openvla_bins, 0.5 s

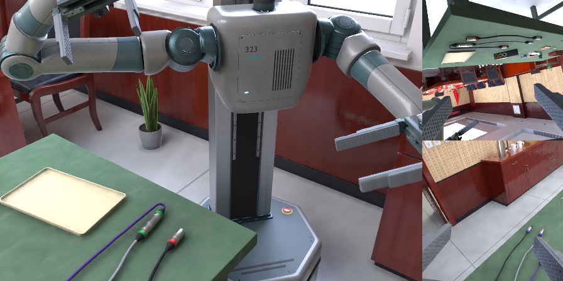R -203 -181 792, 27 81 -53, -93 36 8, 128. L 253 39 766, -96 27 11, 3 47 -88, 128. Camera 659, -1 -86 -51

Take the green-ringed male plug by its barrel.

146 175 147 169 142 153 188 54 138 149 77 182 129 179
